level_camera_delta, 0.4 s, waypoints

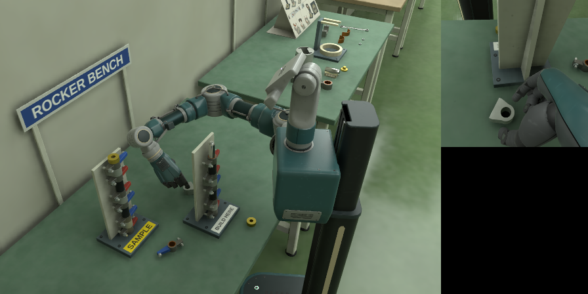R -138 1021 1088, 34 88 34, 53 13 -84, 28, tips 15 17 124, 15 77 125, 6 44 74, -10 40 66, -21 39 59. Base. Camera 1825, 0 63 78, 100 0 0

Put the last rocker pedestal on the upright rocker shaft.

R514544497500500500501t500500500m500500500r500500499l500500500 B500500500
